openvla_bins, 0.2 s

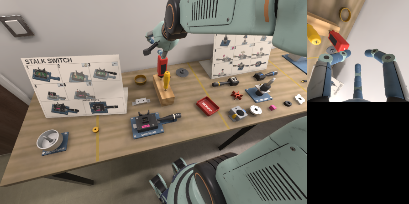R 22 -241 551, -20 -16 97, -17 -97 -19, 40, tips 0 -28 147, 24 14 146, -24 14 146. Base. Head -33 54. Camera 1466, 0 -59 -81

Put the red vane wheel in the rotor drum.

169 128 141 112 148 130 73 128 128 128 128 128 128 128 128 128 128 128 128 128 128
